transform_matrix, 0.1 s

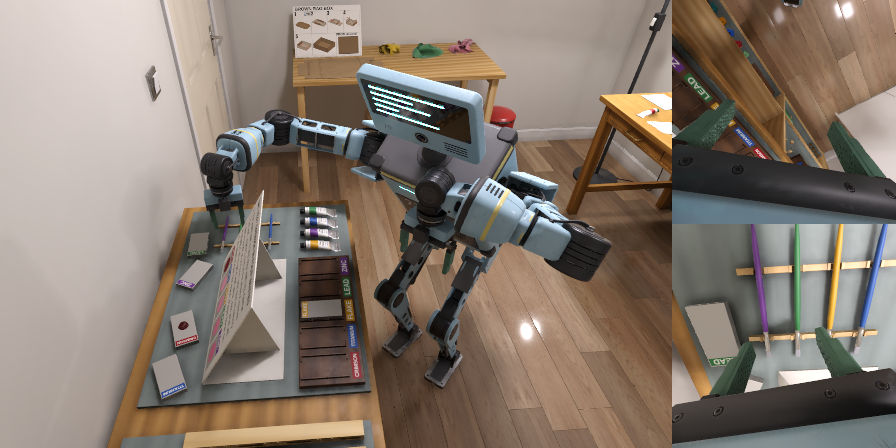R 549 -473 89, -1 0 -100, -82 57 1, 72. L 408 144 214, 0 0 -100, 0 100 0, 110. Base. Camera 1152 521 972, -58 -52 -63, -66 75 -1
right matrix: -0.567 -0.823 -0.008 0.549 -0.823 0.567 0.004 -0.473 0.001 0.009 -1.000 0.089; gripper: 0.072
left matrix: -1.000 -0.001 0.001 0.408 -0.001 1.000 0.000 0.144 -0.001 0.000 -1.000 0.214; gripper: 0.110
base: 0.000 0.000 0.000

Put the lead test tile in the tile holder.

right matrix: -0.613 -0.790 0.002 0.592 -0.790 0.613 0.000 -0.508 -0.001 -0.002 -1.000 0.081
left matrix: -1.000 -0.001 0.000 0.408 -0.001 1.000 0.000 0.144 0.000 0.000 -1.000 0.214
